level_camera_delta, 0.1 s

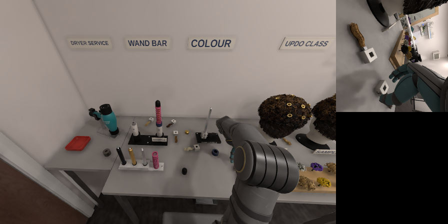R 355 534 316, -12 92 -38, 96 0 -29, 43, tips 13 12 104, 18 67 105, 4 67 105. Base. Camera 578, 0 58 82, 100 0 0

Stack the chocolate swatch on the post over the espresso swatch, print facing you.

R502511494500500500499t500500500i500499500m500499500
